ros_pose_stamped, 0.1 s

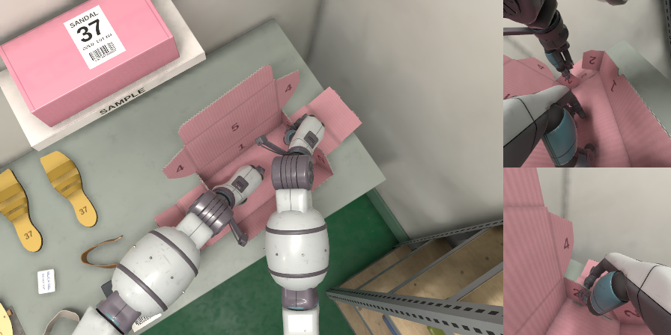R 670 -664 67, 35 5 -93, 24 -97 4, 0, tips 35 60 148, 32 76 152, 8 44 90. L 612 -475 17, 13 1 -99, -38 92 -4, 37, tips 19 -21 145, 21 -102 149, 9 -55 93. Base. Camera 392 -375 1245, 21 -12 -97, -49 -87 0
right_pose: {position: {x: 0.6696, y: -0.6643, z: 0.0674}, orientation: {x: -0.976, y: -0.122, z: -0.181, w: 0.000}}
right_gripper: {position: 0.0000}
right_thumb: {thumb_x: 0.0350, thumb_y: 0.0601, thumb_z: 0.1479}
right_index: {index_x: 0.0317, index_y: 0.0764, index_z: 0.1525}
right_middle: {middle_x: 0.0078, middle_y: 0.0445, middle_z: 0.0901}
left_pose: {position: {x: 0.6121, y: -0.4750, z: 0.0169}, orientation: {x: -0.196, y: 0.978, z: -0.007, w: 0.067}}
left_gripper: {position: 0.0372}
left_thumb: {thumb_x: 0.0187, thumb_y: -0.0208, thumb_z: 0.1453}
left_index: {index_x: 0.0212, index_y: -0.1021, index_z: 0.1493}
left_middle: {middle_x: 0.0086, middle_y: -0.0547, middle_z: 0.0927}
base: {forward: 0.0000, left: 0.0000, turn_left: 0.000}

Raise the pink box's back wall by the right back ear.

right_pose: {position: {x: 0.6671, y: -0.6661, z: 0.0504}, orientation: {x: -0.977, y: -0.120, z: -0.178, w: 0.011}}
right_thumb: {thumb_x: 0.0355, thumb_y: 0.0872, thumb_z: 0.1317}
right_index: {index_x: 0.0300, index_y: 0.0516, index_z: 0.1417}
right_middle: {middle_x: 0.0078, middle_y: 0.0445, middle_z: 0.0903}
left_pose: {position: {x: 0.6167, y: -0.4728, z: -0.0044}, orientation: {x: -0.199, y: 0.978, z: -0.003, w: 0.068}}
left_gripper: {position: 0.0427}
left_thumb: {thumb_x: 0.0217, thumb_y: -0.0180, thumb_z: 0.1473}
left_index: {index_x: 0.0212, index_y: -0.1071, index_z: 0.1503}
left_middle: {middle_x: 0.0078, middle_y: -0.0547, middle_z: 0.0928}
